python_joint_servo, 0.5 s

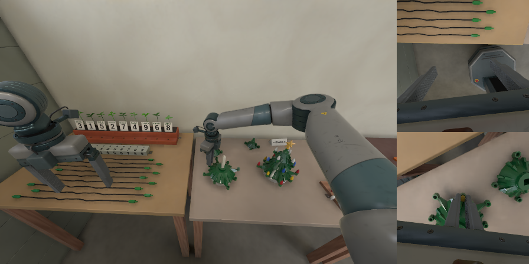R joints 97 27 -113 93 96 -70 16, 637 -135 809, 0 0 -100, 74 -67 0, 11. L joints 138 59 -124 134 112 -81 66, 416 302 1014, 0 0 -100, 0 -100 0, 128. Torso joints 630. Base. Camera 143 -10 1372, 81 -10 -58, -12 -99 0
right.servo_j([1.700, 0.467, -1.980, 1.625, 1.669, -1.216, 0.279])
right.gripper.move(0.011)
left.servo_j([2.403, 1.033, -2.160, 2.334, 1.963, -1.420, 1.149])
left.gripper.move(0.128)
torso.move(0.630)
base.move(0.000, 0.000, 0.000)

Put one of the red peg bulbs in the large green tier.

right.servo_j([1.728, 0.472, -1.963, 1.631, 1.694, -1.245, 0.273])
right.gripper.move(0.026)
